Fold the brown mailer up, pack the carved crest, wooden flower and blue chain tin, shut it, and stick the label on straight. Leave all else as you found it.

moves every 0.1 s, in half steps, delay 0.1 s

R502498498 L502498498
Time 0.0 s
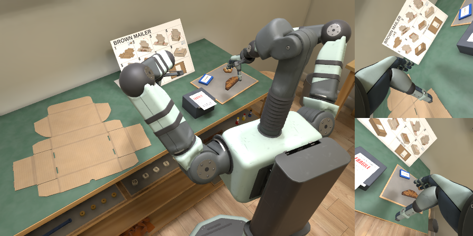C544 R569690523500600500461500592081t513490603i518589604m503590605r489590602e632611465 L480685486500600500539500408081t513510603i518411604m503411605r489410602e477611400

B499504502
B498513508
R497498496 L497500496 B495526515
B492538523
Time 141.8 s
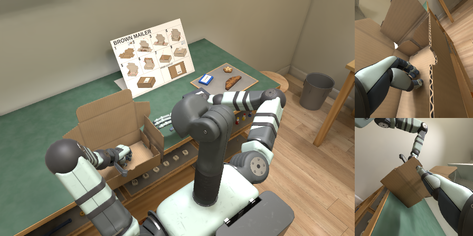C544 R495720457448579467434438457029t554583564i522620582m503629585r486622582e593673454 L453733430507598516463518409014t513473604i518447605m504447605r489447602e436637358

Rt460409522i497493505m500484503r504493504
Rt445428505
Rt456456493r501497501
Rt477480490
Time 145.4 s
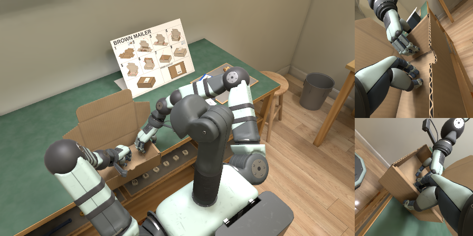C544 R474729443503600502417503444026t513521604i517559605m503560605r490560602e552645448 L452734429507598516463518409013t513473604i518447605m504447605r489447602e436637358

R509500505497500505500t503528489i499482495m500491498r500494498
R507498503495500507500t503526489i499483494r500494498 Lt498516502
R507498503i499480493m501490497r500493498
Rt503526488i499479492m501489496r501494498 Lt497516503
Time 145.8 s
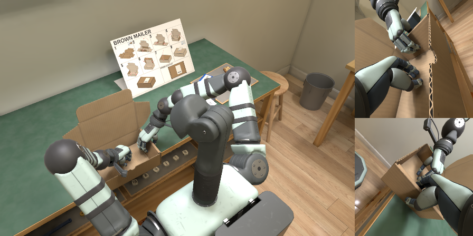C544 R475729444501600501417501444018t513527603i517556605m503557605r489557602e554646449 L452734429507598516463518409013t513472604i518447605m504447605r489447602e436637358

Rt503525489m501489496
hold
Lt497516502
Rt504522490i502486495m500495499
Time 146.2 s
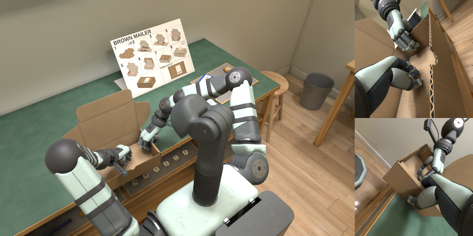C544 R477730445500600500417500444004t512532602i515549603m504550602r490551601e555646449 L453733430507598516463518409014t513473605i518447605m504447605r489447602e436636358

Ri502485495
Rt504523489m500494498
Rt503524488i499483493m500493497
hold
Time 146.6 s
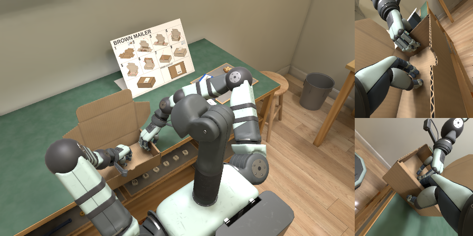C544 R476730445500600500417500444004t513532602i518548604m504549603r490551600e556646449 L453733430507598516463518409014t513474605i518447605m504447605r489447602e436636358

Rt502521491i498486494m500493498 Lt497515501
Rt501510496i497494497m500498499
Rt500501500i498501500m500501500
Rt500500499i499501500r500501500
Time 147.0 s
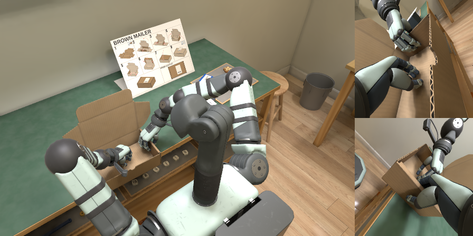C544 R476729445500600500417500445004t513531603i519548604m504548604r490551600e556646449 L453733430507598516463518409014t513473604i518447605m504447605r489447602e436636358

Ri500501500m500502500r500502500
R500504498491500505500t500501499m500501500r500501500
R504508499479500511500r500499500
R506512501474502516500m500499500r500498500
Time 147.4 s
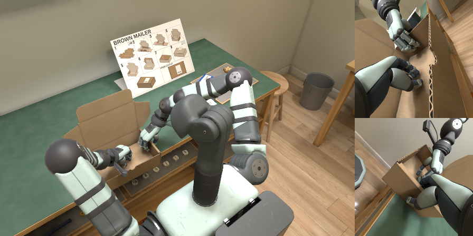C544 R476730444499600498417498444009t512529603i519550604m504551604r490552600e556647450 L453734429507598516463518409014t513473604i518447605m504447605r489447602e436636358

R506514499474502516500 Lt498516502
R504516499481502511500t501503500
R500518500t501497501i499501500m500502501r499501502
R498520498t501501501i499499500m500501501r499502501
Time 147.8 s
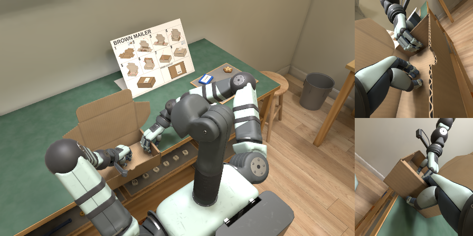C544 R477732444488597481418480447008t513530602i519550604m504550604r490551601e562656456 L453734430507598516463518409014t513473604i518447605m504447605r489447602e436636358

R498520498t500502500i499498500
R500520500r500499500
R500526500t500502500m500499500r500500501
R502528498t500501500
